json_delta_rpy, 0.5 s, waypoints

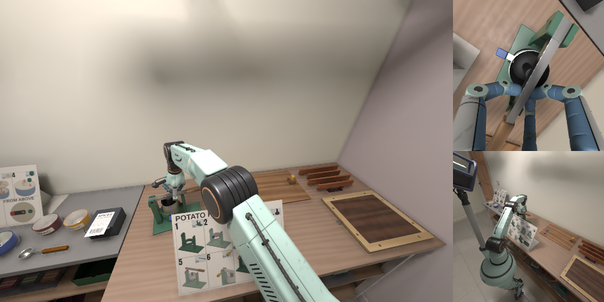R 604 357 169, 3 19 -98, 99 14 6, 10, tips 0 -20 133, 8 7 131, -5 6 133. Base. Camera 57 194 731, 84 -14 -53, -17 -99 0

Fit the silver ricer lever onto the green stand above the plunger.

{"arm": {"position": {"x": 0.2, "y": 1.0, "z": 0.0}, "grip": 0.22, "thumb": {"thumb_x": 0.0, "thumb_y": -6.1, "thumb_z": -0.9}, "index": {"index_x": 10.9, "index_y": 5.0, "index_z": 0.1}, "middle": {"middle_x": -14.4, "middle_y": 5.5, "middle_z": -1.0}}, "base": {"forward": 0.0, "left": -0.2, "turn_left": 0.0}}
